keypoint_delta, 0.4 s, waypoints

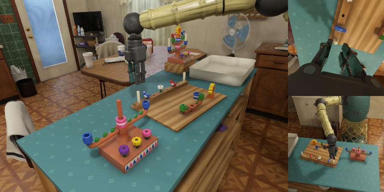R -44 280 760, 0 100 0, 68 0 -74, 31. Camera 436, -2 44 90, 100 5 0

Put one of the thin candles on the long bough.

R501586502499499502499500502
